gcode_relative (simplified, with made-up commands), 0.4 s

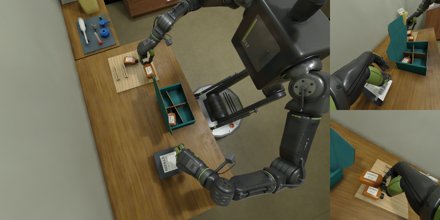R 513 -218 888, 13 21 -97, 99 3 14, 6, tips 14 31 124, 15 60 125, 7 44 64, -10 42 57, -22 41 52. L 471 276 932, -6 -42 -91, -69 67 -26, 17, tips 15 -31 124, 24 -63 125, 6 -63 125, -10 -40 66, -22 -39 59. Base. Camera 561 299 1631, -8 -30 -95, -95 30 -1

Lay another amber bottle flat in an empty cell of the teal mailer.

T1 G91 G1 X-63.1 Y66.8 Z25.6 A-7.4 B0.7 C-1.2 S0.0
T1 M100 (thumb) 2.5 11.1 -9.0
T1 M100 (index) 3.1 -9.4 -9.4
T1 M100 (middle) 0.0 1.0 -1.6
T1 M100 (ring) -0.9 1.4 -1.0
